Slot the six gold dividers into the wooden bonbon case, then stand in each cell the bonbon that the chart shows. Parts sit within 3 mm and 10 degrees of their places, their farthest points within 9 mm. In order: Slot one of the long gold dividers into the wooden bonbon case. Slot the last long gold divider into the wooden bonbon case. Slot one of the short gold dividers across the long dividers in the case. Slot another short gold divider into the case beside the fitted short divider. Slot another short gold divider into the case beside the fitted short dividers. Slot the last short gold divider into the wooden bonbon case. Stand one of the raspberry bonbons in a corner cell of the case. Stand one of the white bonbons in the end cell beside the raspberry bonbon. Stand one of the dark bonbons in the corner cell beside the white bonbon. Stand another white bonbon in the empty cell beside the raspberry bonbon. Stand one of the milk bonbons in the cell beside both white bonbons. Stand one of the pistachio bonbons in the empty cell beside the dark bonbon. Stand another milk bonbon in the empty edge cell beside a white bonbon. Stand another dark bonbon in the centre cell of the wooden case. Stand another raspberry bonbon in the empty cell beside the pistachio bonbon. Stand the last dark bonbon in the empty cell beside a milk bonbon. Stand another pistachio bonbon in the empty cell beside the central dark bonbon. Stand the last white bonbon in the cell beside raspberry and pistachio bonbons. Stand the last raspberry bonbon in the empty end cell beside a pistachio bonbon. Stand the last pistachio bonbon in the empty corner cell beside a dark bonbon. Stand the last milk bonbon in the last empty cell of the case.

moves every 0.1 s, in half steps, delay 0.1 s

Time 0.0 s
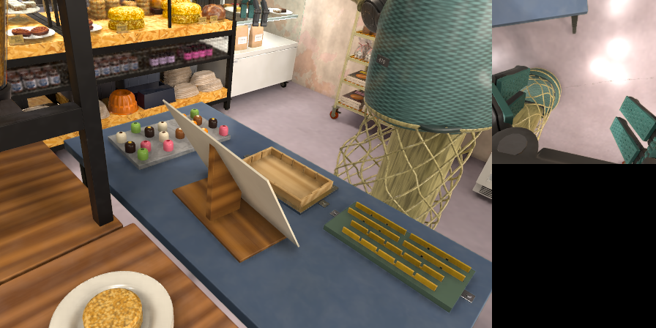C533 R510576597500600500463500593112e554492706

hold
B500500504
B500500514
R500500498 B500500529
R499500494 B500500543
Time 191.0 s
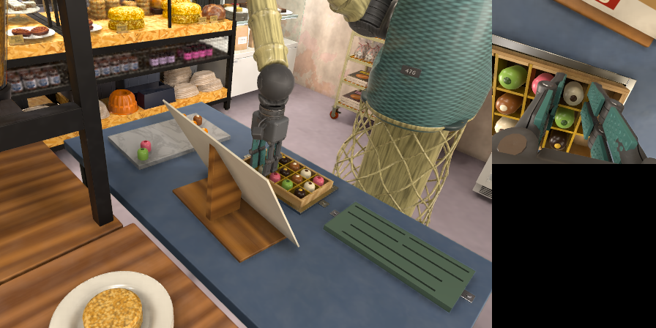C533 R524637462499600500428500569029e506504553

hold
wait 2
R500486500
R498468502
R484450512500494500500
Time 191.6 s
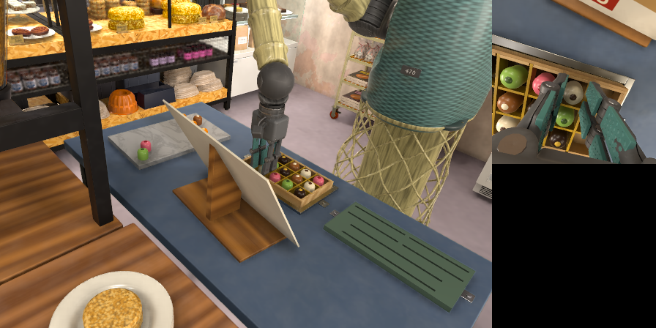C533 R524635461500600499428500569028e506503553

R466444528500484500500e484486561
R440462547500478500500e470502581
R418488560500474500500e463518586
R406500561500472500500e466526582
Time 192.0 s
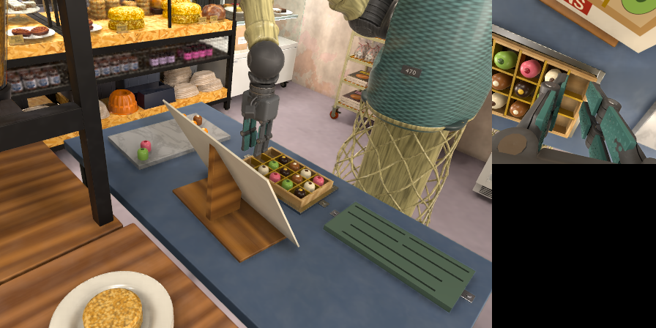C533 R515626469500600499420500560028e503501565

R403500554500472500500e470528577
R400500544500472500500e474530565
R395500537502472502500e477532554
R392500527502472502500e481534540
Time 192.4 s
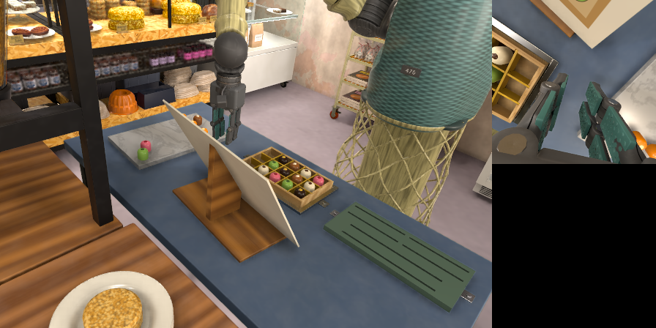C533 R493626480500600499409501541028e496507582

R391500517500472500500e483536526
R391498505500472500500e485536510
R392500497500472502500
R391500489500472502500
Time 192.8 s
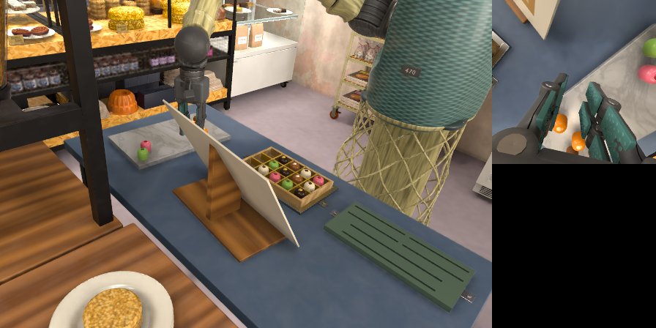C533 R469626483501600500402501522028e492515589

R392500481500472502500
R400502474500472502500e493540461
R415508473500476502500
R442516479498484502500
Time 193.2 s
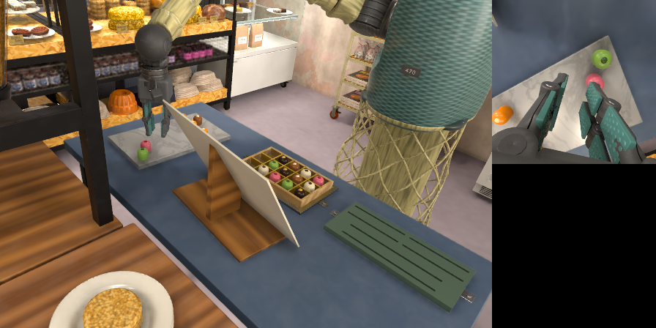C533 R447627480501600500400501501028e491523583

R471520486498490504500
R493514495
hold
hold
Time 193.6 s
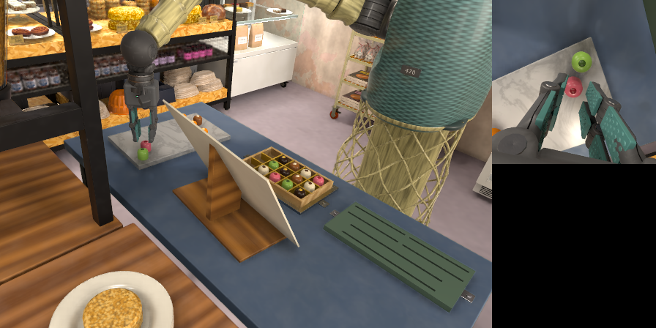C533 R441631478500600499400500495028e490528578

hold
hold
hold
R502498498
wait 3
R502504498500500500504
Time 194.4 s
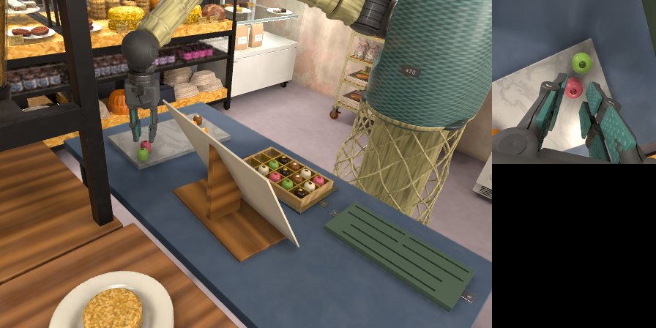C533 R441630477500600499400499495028e490527578

R502512498
R502516500
R502516500
R502516500
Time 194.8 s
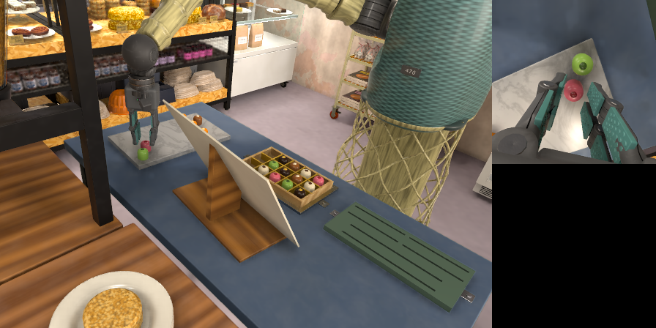C533 R441633477500600499400500495032e490528577

R502514500
hold
hold
hold
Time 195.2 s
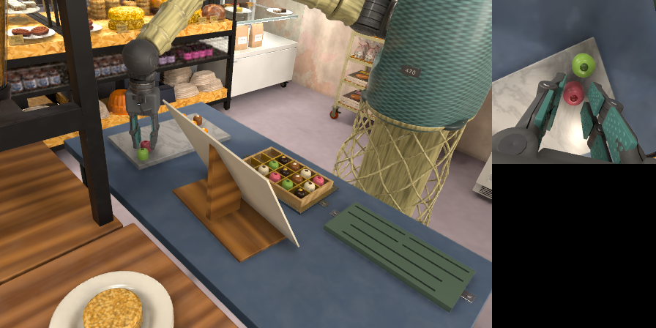C533 R441636477500600499400500495032e490529576

R502498498500500500491
hold
hold
hold
hold
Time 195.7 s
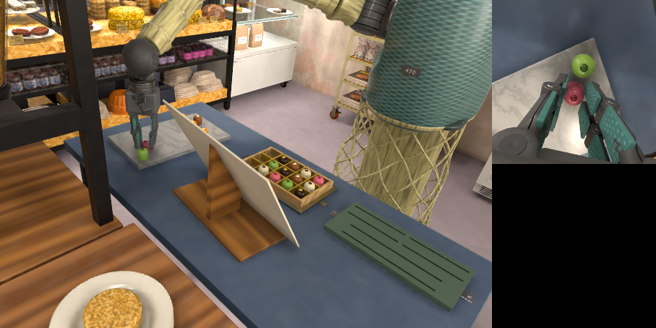C533 R441635477500600499400500495026e490529576

R502500500500500500497
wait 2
R500484500
R502468500e501488508
R506448501e502480514
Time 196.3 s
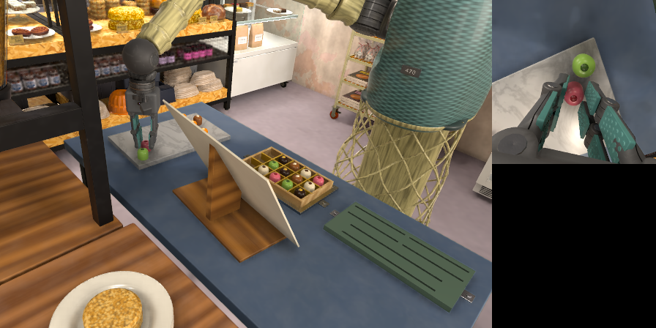C533 R441635477500600499400500495025e490529577

R518438502502504500500e506470519
R553452509502516500500
R591476515500526500500
R611492518500530500500
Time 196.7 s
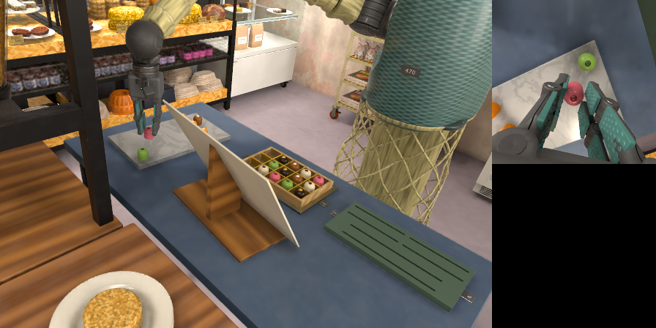C533 R446624478500600500400500500025e491523581

R613496514500530498500e509462525
R614500508502530498500e510468517
R616502504502532498500e513464506
R619502503500532498500e515464496
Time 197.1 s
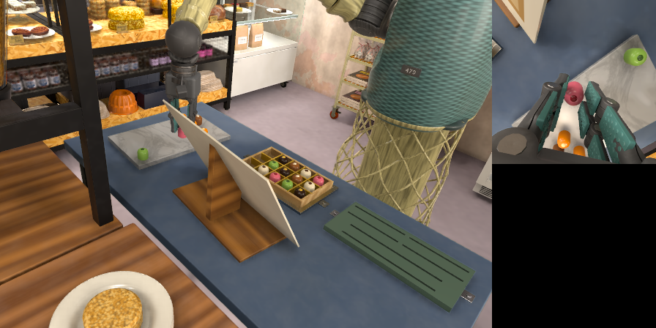C533 R469623481499600499402499522025e493514587

R617500498500530498500e516464488
R616500494500530498500e519464478
R614502490502532498500e522464468
R617500486502532498500e523466459
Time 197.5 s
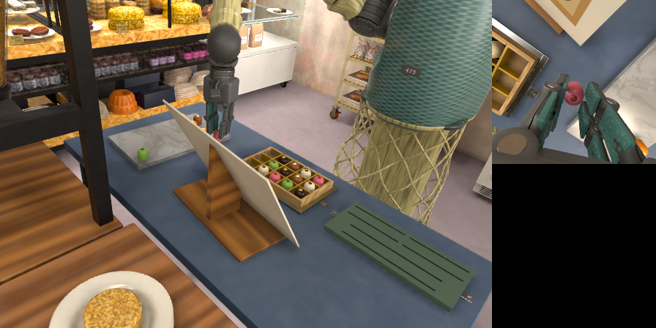C533 R494624481499600499410500544025e497505585

R613502484500530500500e526464451
R601512482500528500500e525472445
R585526484500526498500
R550534490500518498500
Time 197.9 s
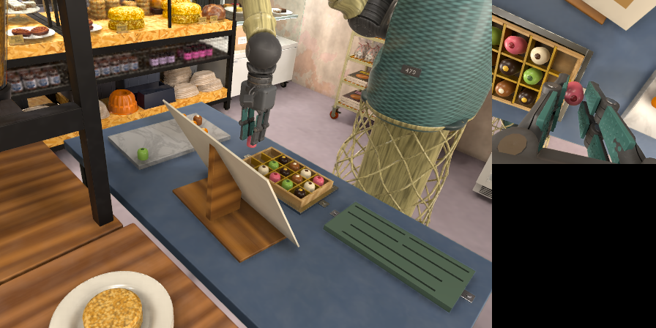C533 R518625478499600500422499563025e502498574

R517532496
R502520500
hold
hold
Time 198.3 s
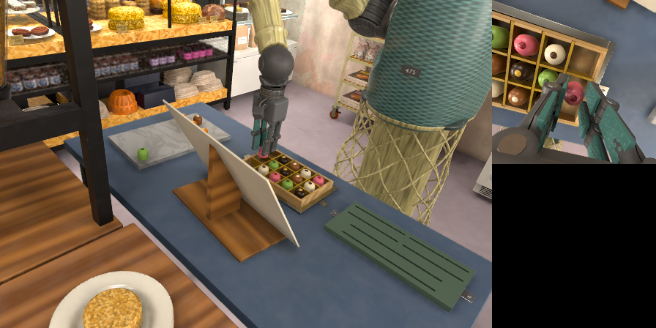C533 R524631476499600500428500569025e504498567

R500498498
hold
hold
R500500500
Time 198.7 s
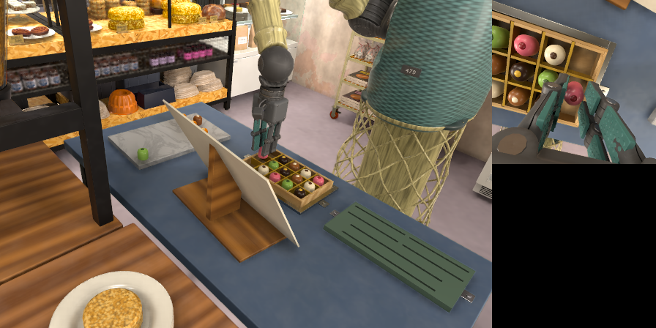C533 R524631476500600500428500569025e504498567

R500500500
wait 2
R500508500
R500516500
R500524500e495516493
R500524500
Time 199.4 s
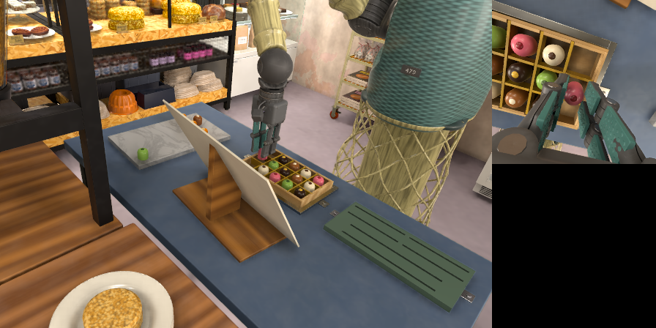C533 R524633476500600500427500569025e504499566

R500520500
R502512500
R502506500500502500500
hold
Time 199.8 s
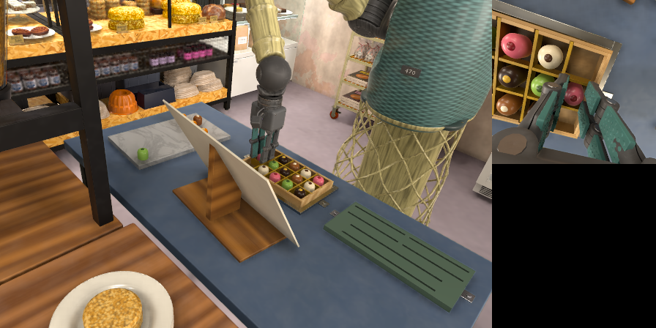C533 R524637476500600500427500569025e503501565

hold
R502500500500500500503
hold
hold
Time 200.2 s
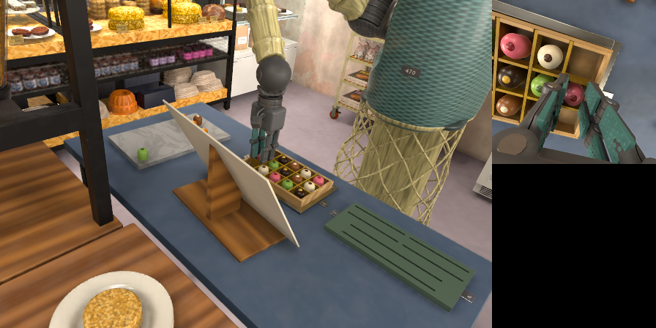C533 R524637476499600500428500569027e504501565

R500498500
hold
hold
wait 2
R500486500
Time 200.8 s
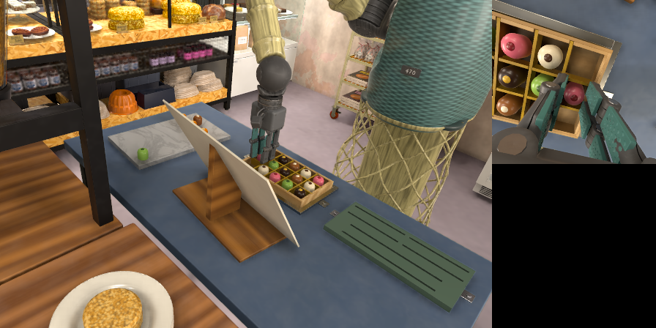C533 R524637476500600500428500569028e503501565

R498470500
R483452504e496488534
R463446509
R430462516
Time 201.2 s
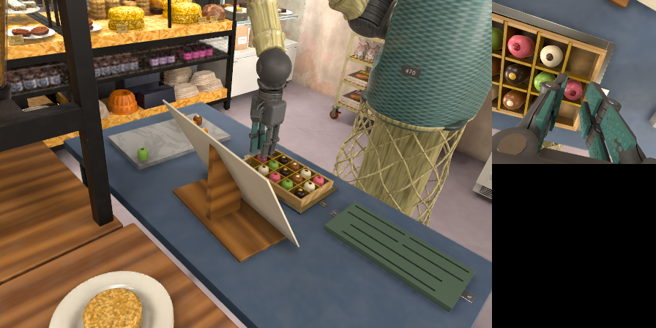C533 R522631476499600500428500569028e503499568

R407486521
R395498517e476528547
R394500511e475534539
R393500505e481532526
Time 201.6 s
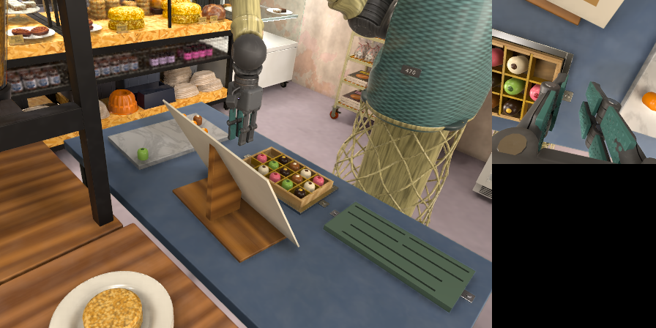C533 R504626480500600500428500569028e500501579

R395500499e484528512
R394500491e486530502
R395500485
R396502479
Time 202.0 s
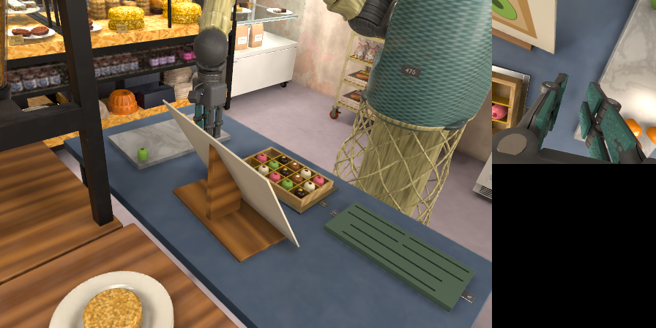C533 R481626480500600500428500569028e496508583

R397500471
R400498463498500502500e492540463
R402500460e493544455
R412504459e496544447
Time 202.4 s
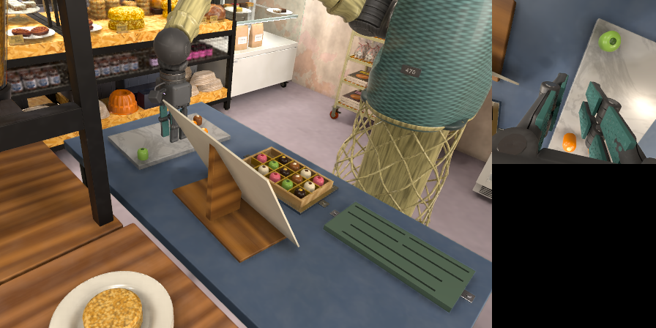C533 R458626475500600500428500569028e494516577

R424508460e499542445
R451516470
R476520483
R495514493
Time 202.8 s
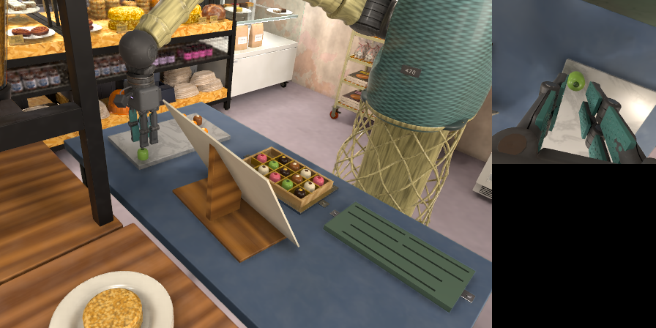C533 R442629468500600500428500569028e493525566

hold
hold
hold
hold
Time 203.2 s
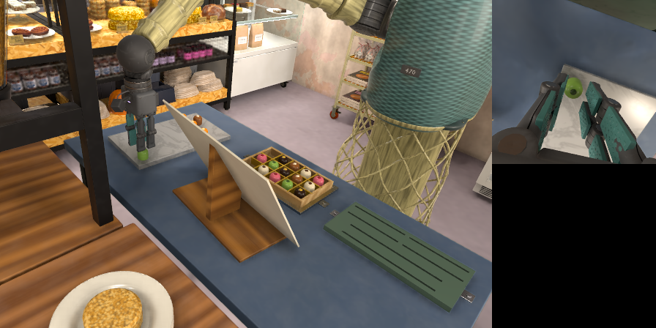C533 R441630467500600500428500569028e493526565

hold
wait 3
R502504500500502500504
R502510500
R502516500
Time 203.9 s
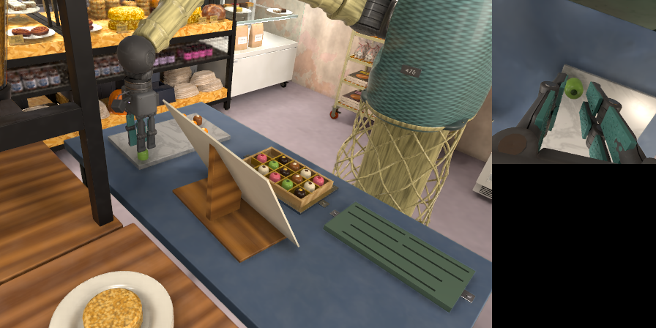C533 R441631467499600499429500570032e493526565

R502518498
R502516498
R500512500
R500506500
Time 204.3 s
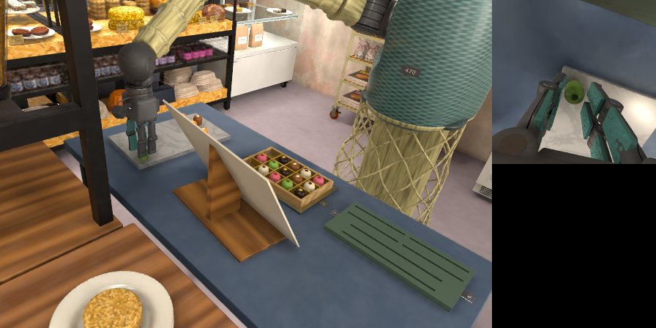C533 R441635467500600500429500570032e493528564

R502502500
hold
hold
R500498500500500500491
hold
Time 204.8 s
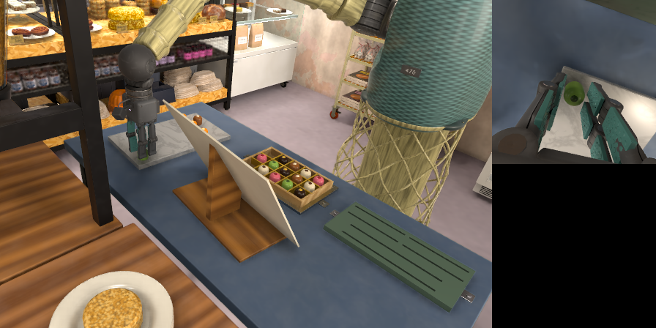C533 R441636467499600499429500570032e493528564

hold
hold
hold
R502498500500500500495
hold
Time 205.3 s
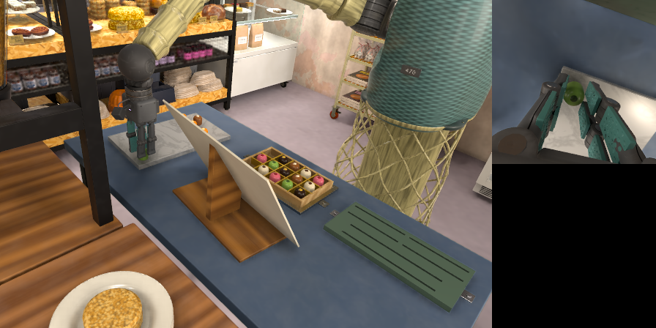C533 R441636467500600499429500570026e493528564

hold
R502484498
R502468498
R506448501
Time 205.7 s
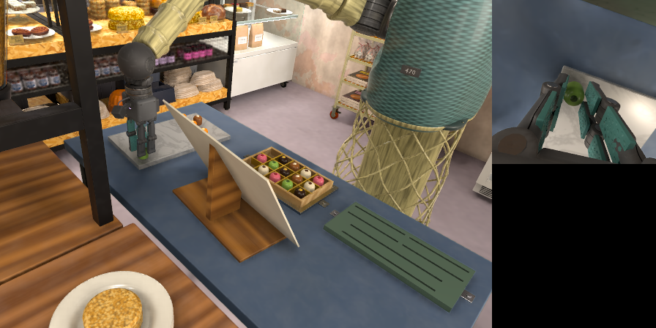C533 R441634467500600499429500570026e493528564

R515440506e503468523
R546452520e501460542
R580476534e501454555
R598490540e503454557
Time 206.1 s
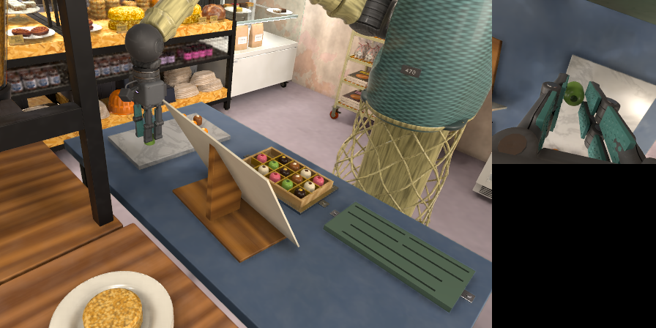C533 R448624470499600499429500570026e494520569

R606496537e506458553
R608500536502498498500e507464541
R609502532e508466533
R609502528e511464526
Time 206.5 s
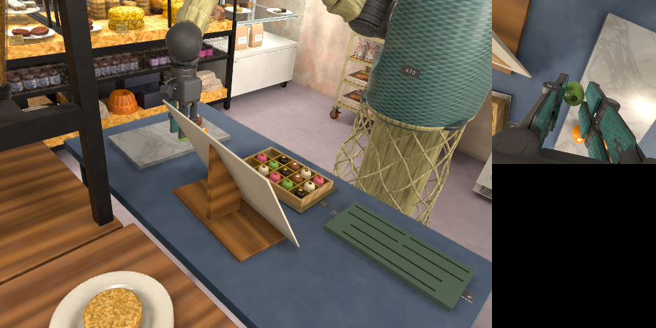C533 R470623477499600499428500569026e495511580

R612500524e512468518
R612500522e513470510
R611500518e514470502
R611500512e515470492
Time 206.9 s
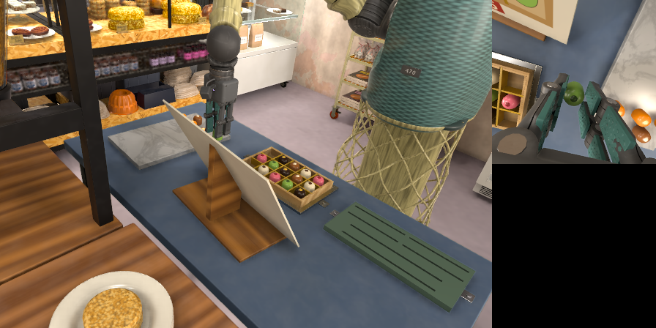C533 R494624482499600499428500569026e498504585

R614502508e518472482
R612502506e519472474
R608502503e520474468
R599512500e519480458
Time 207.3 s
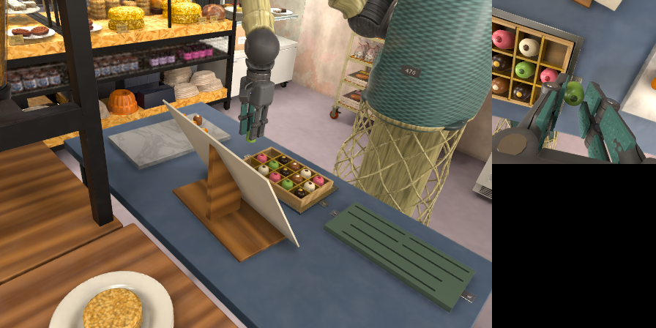C533 R517624484499600499428500569026e502497581

R581528498e516492454
R547534498e507506463
R516532498e497514477
R502520500
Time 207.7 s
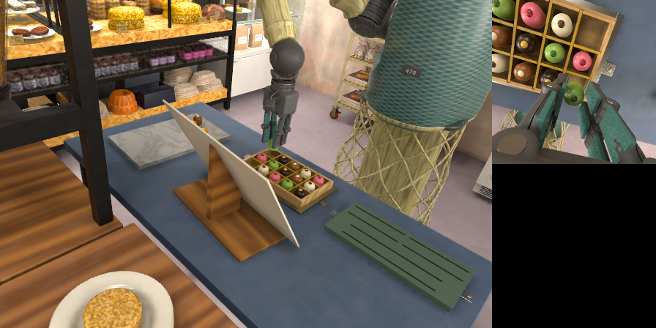C533 R532629484500600500428500569026e505494572

hold
hold
hold
R500508500
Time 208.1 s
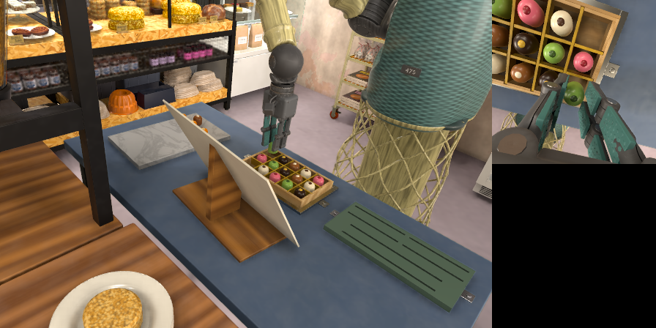C533 R531631484500600499428500569026e504495571

R500518500
R500524498
R502524498
R502518500
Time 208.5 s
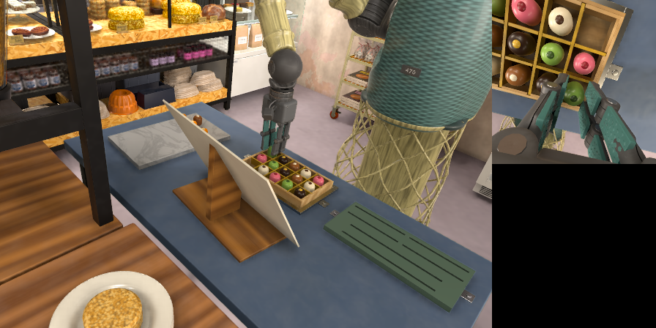C533 R531635484500600499428500569026e504497569

R500512500
hold
hold
hold
R500500500500500500510
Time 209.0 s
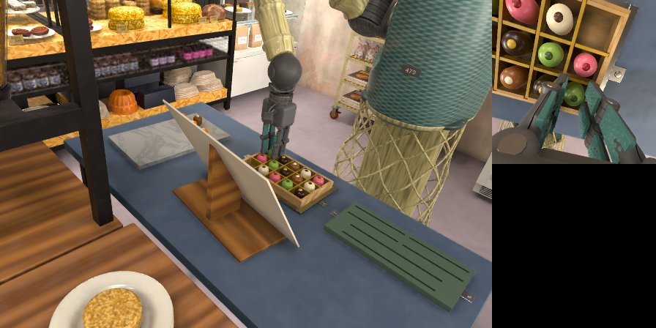C533 R531637484500600500428500569026e504498567

R500500500500500500503
hold
hold
hold
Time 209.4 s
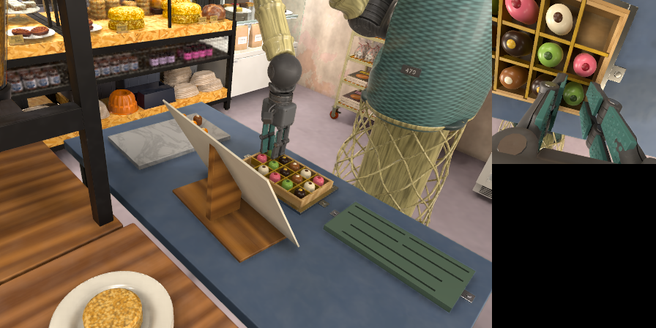C533 R531637484500600499428500569029e504498567

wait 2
R502488500e499500510
R500472502e499492522
R487452510500494500500e497484542
R469444520500488500500e492484562
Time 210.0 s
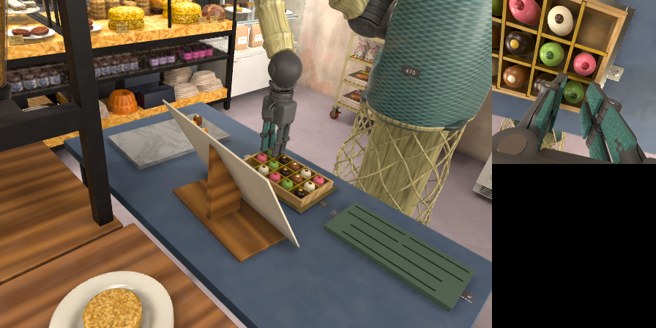C533 R531635484500600499428500569029e504497569

R445460540500484500500e484500581
R423486553500480500500e477518592
R412500560500478500500e474528594
R412500560500478500500e477530590
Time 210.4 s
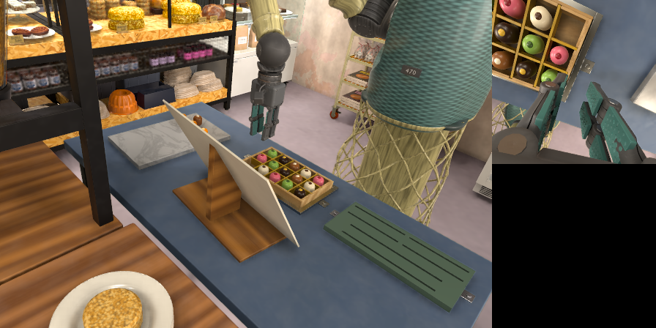C533 R520627492500600499420501561029e501497586

R414498560502478502500e481530588
R414498560502478502500e486532585
R414500560500478502500e490532583
R412500560500478502500e492532580
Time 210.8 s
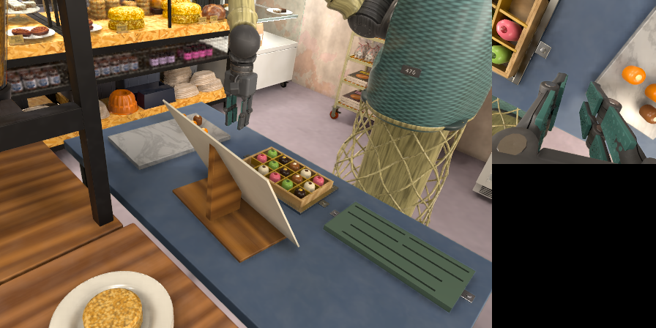C533 R502627505500600499412500547029e497504606

R414500560502478500500e495532574
R414498558502478500500e498534568
R421502555502480502500e499532560
R432506546500484502500e498530546
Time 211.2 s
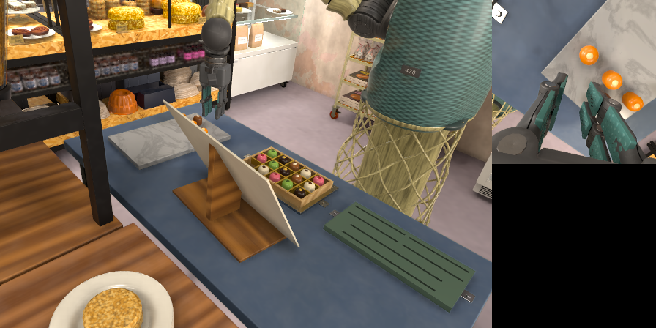C533 R483627518501600499405501531029e495512623

R454516531500488502500
R478520515502492502500
R494512503
hold
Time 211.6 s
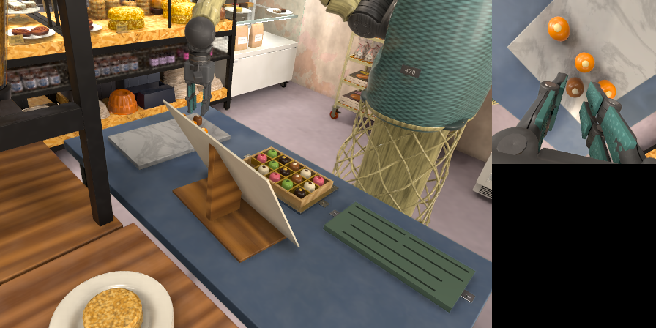C533 R472630525500600499402500522029e495517629

hold
hold
R502506498500500500503
R502512498
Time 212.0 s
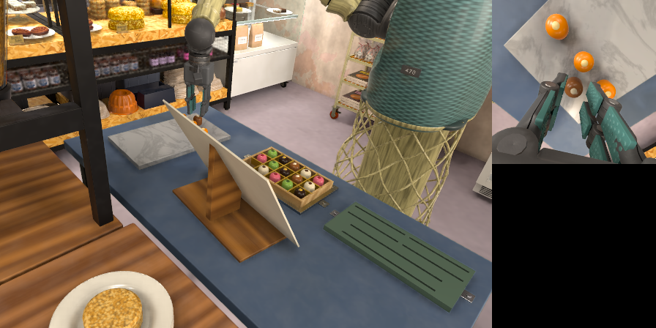C533 R472630525500600500402500522029e495517629

R502516500
R502516500
R502516498
R500514498
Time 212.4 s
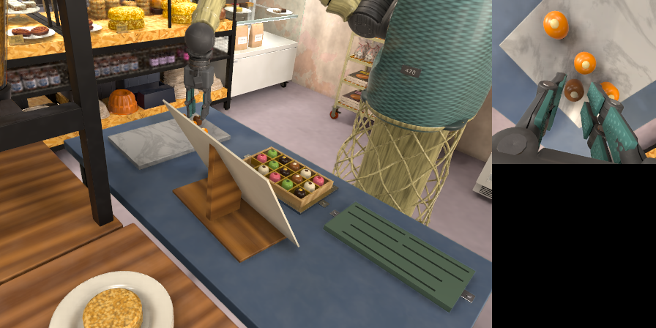C533 R472634525500600500402500522032e494517628

R500508500
R502502500
hold
hold
